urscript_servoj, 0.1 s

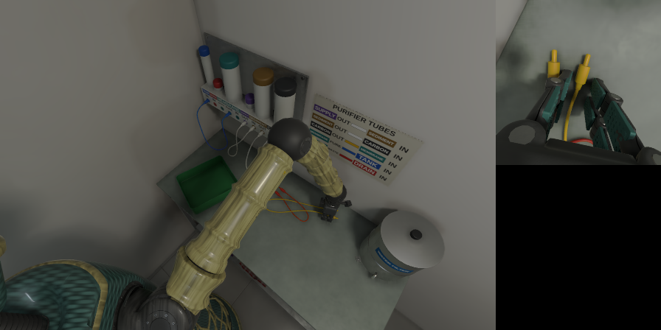R joints 120 37 -36 94 35 -23 34, 480 -789 20, -2 -5 -100, -92 40 0, 30. Torso joints 791. Base. Camera 18 -454 1174, 57 3 -82, -5 -100 -7
servoj([2.0861, 0.6432, -0.6234, 1.6368, 0.6128, -0.4009, 0.5853])
rq_move(187)
set_torso([0.791])
set_base([0.000, 0.000, 0.0000])

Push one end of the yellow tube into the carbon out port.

servoj([2.0828, 0.6451, -0.6198, 1.6361, 0.6133, -0.3986, 0.5848])
rq_move(209)
set_base([0.000, 0.000, 0.0001])
